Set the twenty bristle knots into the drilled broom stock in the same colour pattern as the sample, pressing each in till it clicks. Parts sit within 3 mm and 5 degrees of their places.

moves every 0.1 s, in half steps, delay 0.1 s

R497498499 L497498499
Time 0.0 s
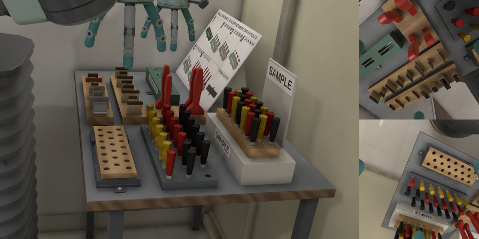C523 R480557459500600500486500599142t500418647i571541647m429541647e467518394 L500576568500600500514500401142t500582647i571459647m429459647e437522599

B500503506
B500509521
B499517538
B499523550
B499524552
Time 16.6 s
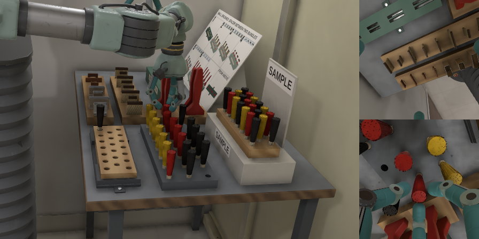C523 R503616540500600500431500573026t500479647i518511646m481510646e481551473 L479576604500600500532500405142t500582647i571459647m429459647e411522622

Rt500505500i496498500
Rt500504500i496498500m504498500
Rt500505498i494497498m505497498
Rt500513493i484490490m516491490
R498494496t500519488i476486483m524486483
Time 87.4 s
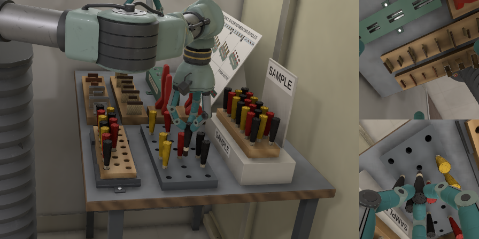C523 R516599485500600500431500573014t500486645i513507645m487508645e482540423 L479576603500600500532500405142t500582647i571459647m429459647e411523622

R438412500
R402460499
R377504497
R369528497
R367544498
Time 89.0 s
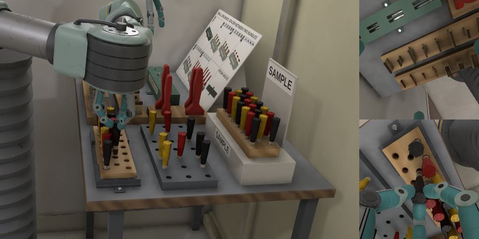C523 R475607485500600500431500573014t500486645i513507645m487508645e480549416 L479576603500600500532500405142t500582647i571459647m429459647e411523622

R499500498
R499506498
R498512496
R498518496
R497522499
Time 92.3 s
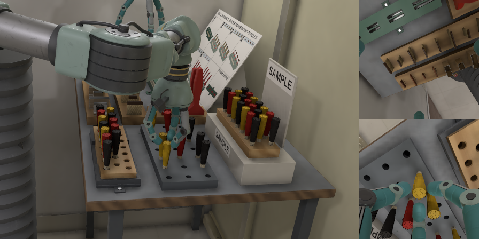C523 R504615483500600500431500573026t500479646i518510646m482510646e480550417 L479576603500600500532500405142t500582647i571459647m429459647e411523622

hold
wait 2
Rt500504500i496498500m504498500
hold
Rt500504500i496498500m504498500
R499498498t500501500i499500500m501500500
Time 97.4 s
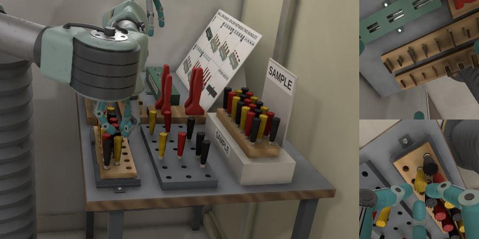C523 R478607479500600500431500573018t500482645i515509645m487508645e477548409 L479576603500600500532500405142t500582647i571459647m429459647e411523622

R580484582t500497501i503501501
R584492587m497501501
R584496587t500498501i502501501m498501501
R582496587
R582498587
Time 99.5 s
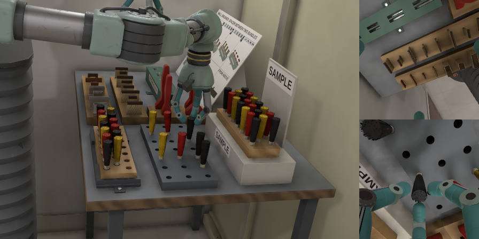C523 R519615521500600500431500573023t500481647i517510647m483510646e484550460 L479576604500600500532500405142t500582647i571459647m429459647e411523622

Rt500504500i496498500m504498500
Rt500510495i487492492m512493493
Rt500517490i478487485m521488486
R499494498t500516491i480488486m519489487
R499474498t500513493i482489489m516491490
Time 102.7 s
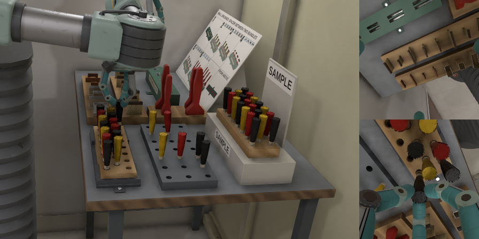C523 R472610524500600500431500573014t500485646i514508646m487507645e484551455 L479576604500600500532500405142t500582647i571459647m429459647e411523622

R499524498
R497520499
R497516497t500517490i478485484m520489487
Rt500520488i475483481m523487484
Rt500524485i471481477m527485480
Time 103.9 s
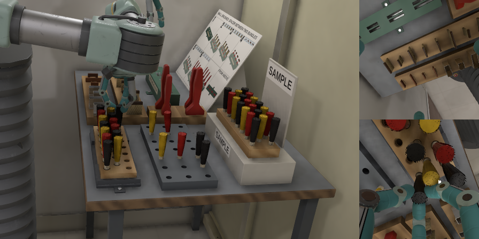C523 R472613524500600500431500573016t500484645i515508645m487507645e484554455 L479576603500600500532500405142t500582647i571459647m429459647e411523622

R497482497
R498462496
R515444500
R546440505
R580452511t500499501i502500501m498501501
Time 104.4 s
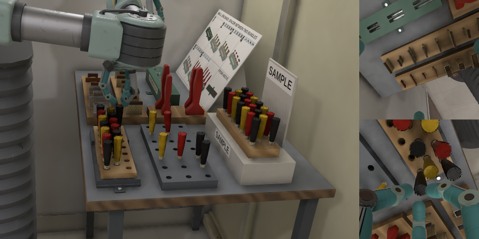C523 R473607524500600500431500573019t500482645i515509645m485508645e485551455 L479576603500600500532500405142t500582647i571459647m429459647e411523622

R609472516t500498502i502501501m497502502
R625490517t500497502i503501501
R631504516m498502501
R612524514
R579550510t500499500m499501500
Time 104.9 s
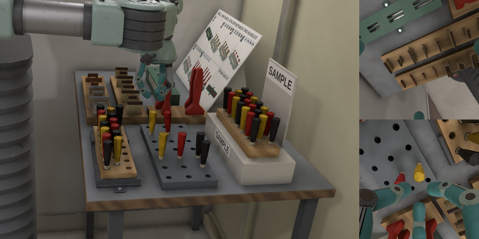C523 R497604528499600500431500573025t500479647i518510646m483510646e485544458 L479576604500600500532500405142t500582647i571459647m429459647e411523622

R544562504
R518560501
R505540497
hold
hold
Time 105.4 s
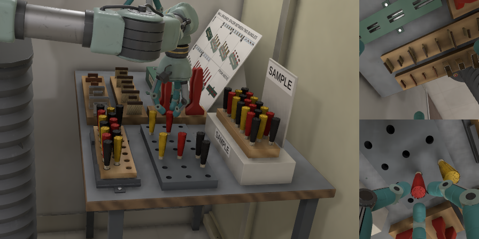C523 R505615529500600500431500572026t500479647i518510646m482511646e484550462 L479576604500600500532500405142t500582647i571459647m429459647e411523622

hold
hold
hold
hold
hold
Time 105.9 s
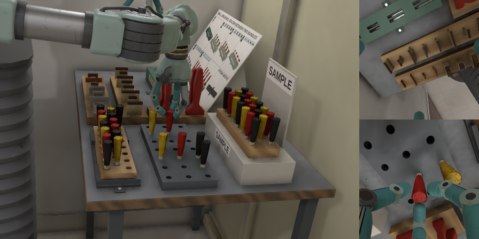C523 R505615529500600500431500573026t500479647i518510646m482511646e484551462 L479576604500600500532500405142t500582647i571459647m429459647e411523622

hold
hold
Rt500506500i496498500m504498500
hold
Rt500506500i496498500m504498500
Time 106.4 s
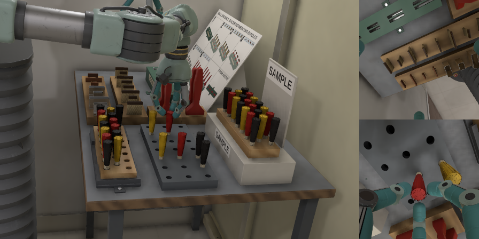C523 R505615529500600500431500573022t500481647i517510647m483510646e484551462 L479576604500600500532500405142t500582647i571459647m429459647e411523622

Rt500501500i498499500m501499500
Rt500511494i486492492m513492492
Rt500520488i475486483m524486483
R499486498t500522487i474485481m526485481
R499466498t500519489i476485483m525486484
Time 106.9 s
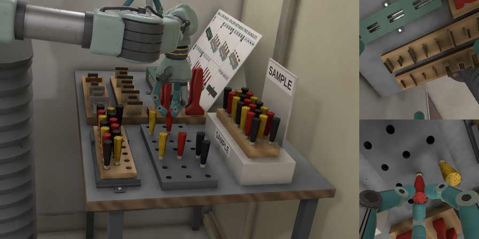C523 R505615529500600500431500573014t500486645i513508645m486508645e484550462 L479576604500600500532500405142t500582647i571459647m429459647e411523622

R497436497t500520488i475484481m526486482
R494408496t500521487i474484480m527485481
R487388495
R477376493
R457384483
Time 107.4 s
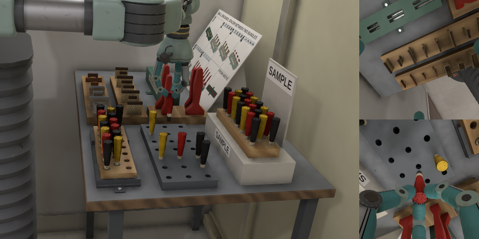C523 R504597529500600500431500573014t500486645i513508645m486508645e484538461 L479576604500600500532500405142t500582647i571459647m429459647e411523622

R429406471
R407446457i473483480m528485480
R393490446e506514442
R392532442
R398564450
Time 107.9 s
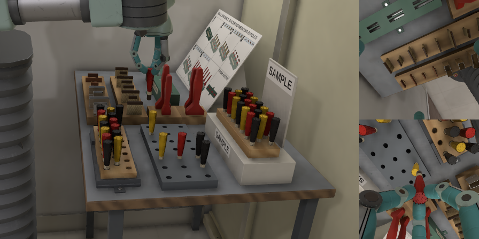C523 R486587521501600500431500572014t500486645i513508645m486508645e485534451 L479576603500600500532500405142t500582647i571459647m429459647e411523622

R417582464
R442588479
R465580487
R482564495
R492542497
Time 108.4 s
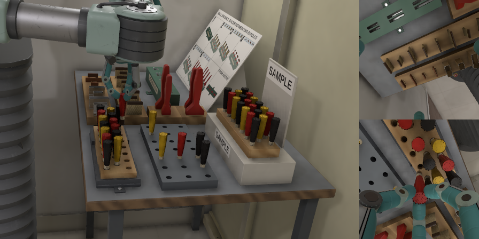C523 R474603516500600500431500573014t500486645i513508645m486508645e485546447 L479576603500600500532500405142t500582647i571459647m429459647e411523622

hold
hold
R499500498
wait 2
R498502496m528486480
R498508496
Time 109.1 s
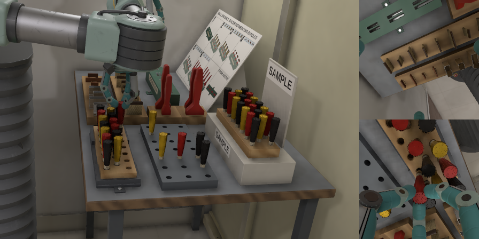C523 R474607516500600500431500573014t500486645i513508645m486508645e485550447 L479576603500600500532500405142t500582647i571459647m429459647e411523622

R498516496
R498522496
R499524498
R499526498
R499524498
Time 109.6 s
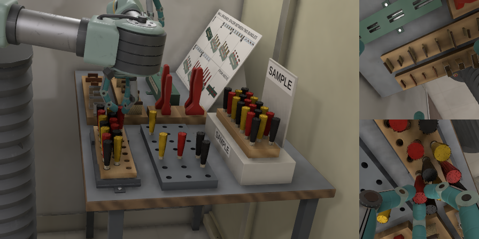C523 R474611516500600500431500573014t500487645i513508645m487508645e485552447 L479576603500600500532500405142t500582647i571459647m429459647e411523622

R499520498
R497518497
Rt500522487i473483479m529486479
Rt500523486i471484478m528483479
Rt500524485i471483477m529483477
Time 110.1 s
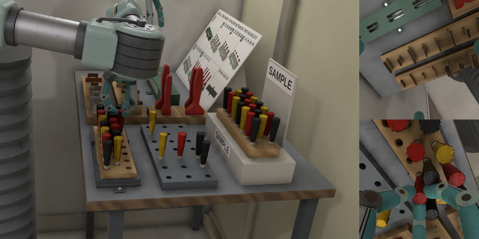C523 R474613516500600500431500573013t500486645i513507645m487508645e485554446 L479576603500600500532500405142t500582647i571459647m429459647e411523622

Ri470483477
hold
R499510498t500513493i484491490m516491490
R499502498t500500501i499500500m501500500
R497498497t500498500i501501500m499501500
R497496497t500497500i502501500m498501500
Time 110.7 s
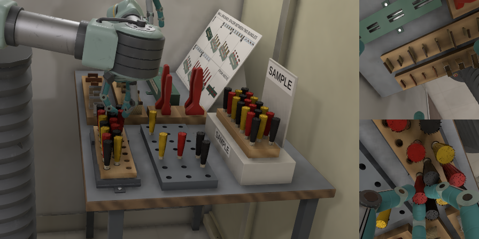C523 R474613516500600500431500573016t500485646i514508645m486508645e485554447 L479576603500600500532500405142t500582647i571459647m429459647e411523622

R497484497
R497462499
R514444507
R541440521
R570458536t500498501i501501501m499501501
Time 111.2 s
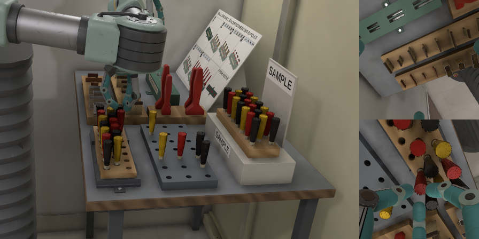C523 R475607516500600500431500573020t500483645i516509645m484509645e485550447 L479576603500600500532500405142t500582647i571459647m429459647e411523622

R596484550t500497501i502501501m498501501
R593518549t500496501
R572546537i502501501m498501501
R542560520
R519556507
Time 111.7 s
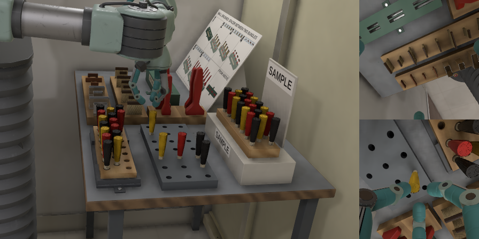C523 R493610526499600499431500573026t500479647i518510646m482510646e485549456 L479576604500600500532500405142t500582647i571459647m429459647e411523622

R506540499
R501520497
hold
hold
hold
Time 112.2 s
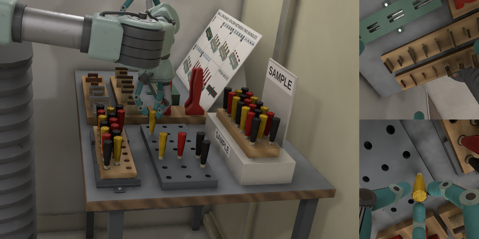C523 R494615527500600500431500573026t500479647i518511647m482510646e484552457 L479576604500600500532500405142t500582647i571459647m429459647e411523622

Rt500504500i496498500m503498500
Rt500505500m504498500
Rt500505500i496497500
Rt500501500i499499500m501500500
Rt500508496i488493494m510494495
Rt500516492i480488487m519489488
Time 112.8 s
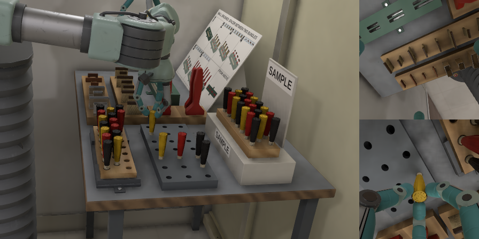C523 R494615527500600500431500573018t500483646i515509647m486508646e484552457 L479576604500600500532500405142t500582647i571459647m429459647e411523622

R497494499t500518490i477487484m522487485
R497476497t500516492i480488487m519489488
R496452495
R483428482
R466420465
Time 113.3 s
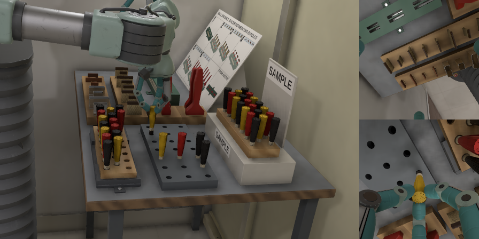C523 R493609526500600500431500573015t500485646i513508646m487507645e485548456 L479576604500600500532500405142t500582647i571459647m429459647e411523622

R440438437
R422468417
R418498413t500518490i478486485m522488486
R427514424t500520488i475484482m524487483
R450526448t500522486i473483479m527485480
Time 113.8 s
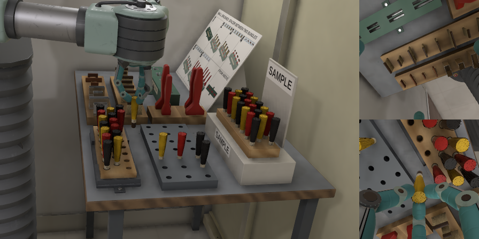C523 R479603511501600500431500573014t500485646i513508646m487507645e485546441 L479576603500600500532500405142t500582647i571459647m429459647e411523622

R471530471t500520489i475485482m524487484
R488522488t500515492i480487487m519489488
Rt500516492i479486486
hold
Rt500516491
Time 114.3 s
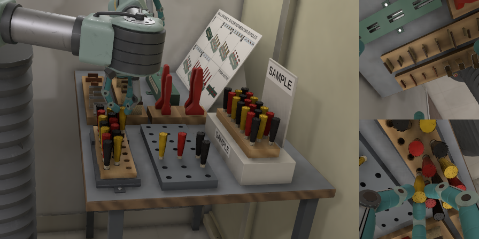C523 R476607508500600500431500573014t500485646i513508646m487507645e485549438 L479576603500600500532500405142t500582647i571459647m429459647e411523622

hold
R499498498
R499502498i480487486
R499506498
R498514496
R498518496
R498524496
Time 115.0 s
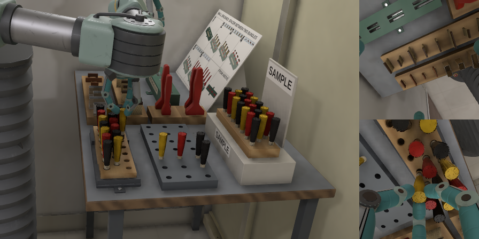C523 R476609507500600500431500573014t500485646i513508646m487507645e485550438 L479576603500600500532500405142t500582647i571459647m429459647e411523622

R497526499
R497526499
R497522499
R499518498t500518490i478486484m521488486
Rt500522487i474484480m525486482
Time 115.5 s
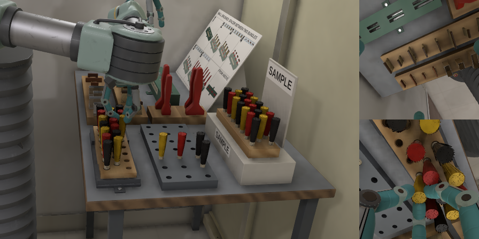C523 R476613508500600500431500573014t500485645i513507645m487507645e484553438 L479576603500600500532500405142t500582647i571459647m429459647e411523622

Rt500525484i469482475m530483476
Rt500528482i466481472m532482473
Rt500528481i466480470m533481471
Rt500529481i465480470
Rt500522487i472483479m527484480
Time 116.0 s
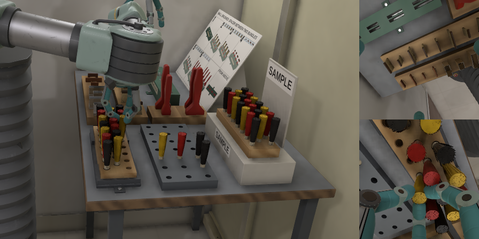C523 R476613508500600500431500572013t500485645i513508645m488507644e484553438 L479576603500600500532500405142t500582647i571459647m429459647e411523622

R497506497t500508497i489494495m510494495
R497498497t500499500i501500500m499500500
R497496497t500498500i501501500m498501500
R497492497i501501500
R497476497
R501456497
R522442494
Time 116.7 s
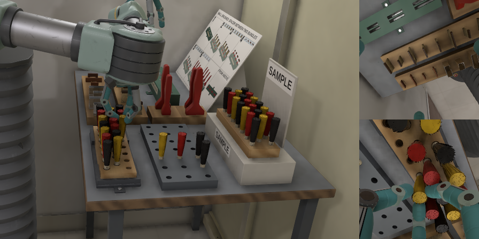C523 R476612507500600500431500573019t500483645i516510646m485509645e485551438 L479576603500600500532500405142t500582647i571459647m429459647e411523622

R549442491t500499500
R579460485t500498501i502501501m498501501
R601478480t500497501m497502501
R613492478t500497501i503501501m497502502
R617496477
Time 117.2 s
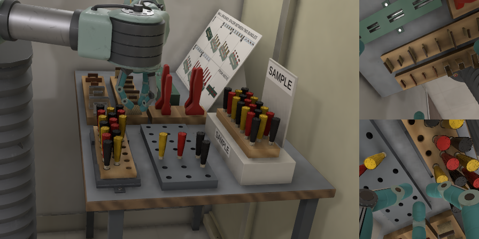C523 R490603505500600500431500573022t500481646i517510646m483509645e485544435 L479576603500600500532500405142t500582647i571459647m429459647e411523622

R618498478
R617498477
R613510478m499500500
R607524479
R583542484
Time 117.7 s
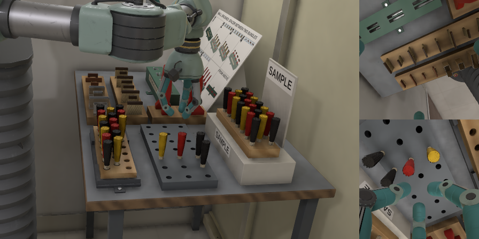C523 R515604501499600500431500572026t500479646i518510646m482510647e485543438 L479576603500600500532500405142t500582647i571459647m429459647e411523622

R554556488
R526556495
R509544496
R501526497
hold
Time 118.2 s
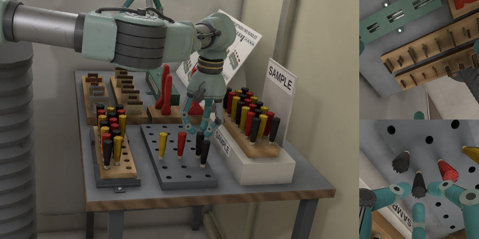C523 R525614499499600500431500573026t500479646i518510646m481510647e485548441 L479576603500600500532500405142t500582647i571459647m429459647e411523622

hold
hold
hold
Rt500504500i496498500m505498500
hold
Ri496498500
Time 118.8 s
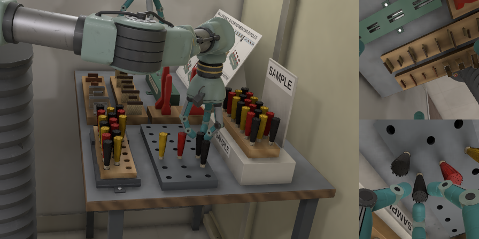C523 R525616499500600500431500573021t500482646i516509646m484509647e485549441 L479576603500600500532500405142t500582647i571459647m429459647e411523622

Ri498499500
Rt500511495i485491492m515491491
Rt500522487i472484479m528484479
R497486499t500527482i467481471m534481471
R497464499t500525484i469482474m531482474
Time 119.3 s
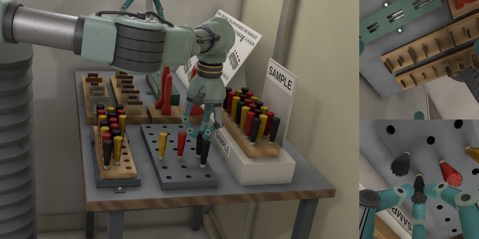C523 R525615499500600500431500573014t500485645i513507645m487507645e485549441 L479576603500600500532500405142t500582647i571459647m429459647e411523622

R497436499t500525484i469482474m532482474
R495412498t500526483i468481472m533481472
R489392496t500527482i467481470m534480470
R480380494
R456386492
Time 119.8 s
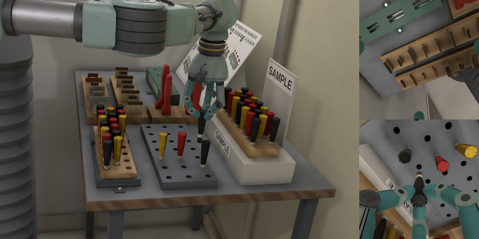C523 R524600499500600500431500573012t500486644i512507645m488507645e485541440 L479576603500600500532500405142t500582647i571459647m429459647e411523622

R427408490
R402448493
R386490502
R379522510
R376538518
